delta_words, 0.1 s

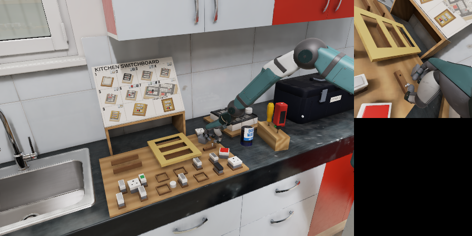R 144 611 1006, 0 100 0, -73 1 69, 7, tips 17 31 107, 18 63 108, 6 43 74. Base. Camera 652, -2 42 91, 100 6 0

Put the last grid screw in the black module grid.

R down 17 tipaway 0 close 1t500500500i500500500m500500500 B500500500
